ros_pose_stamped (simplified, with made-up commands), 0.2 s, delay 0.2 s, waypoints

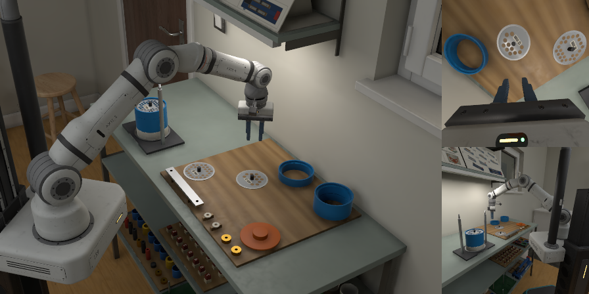R 489 510 128, -1 1 -100, -99 -17 0, 28. Base. Camera 764 -1030 1099, -20 81 -54, 97 25 0
pose: {position: {x: 0.4894, y: 0.5099, z: 0.1282}, orientation: {x: -0.766, y: 0.643, z: 0.004, w: 0.001}}
gripper: {position: 0.0279}
base: {forward: 0.0000, left: 0.0000, turn_left: 0.000}

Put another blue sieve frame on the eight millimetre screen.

pose: {position: {x: 0.5720, y: 0.4735, z: 0.0947}, orientation: {x: -0.763, y: 0.646, z: -0.001, w: 0.002}}
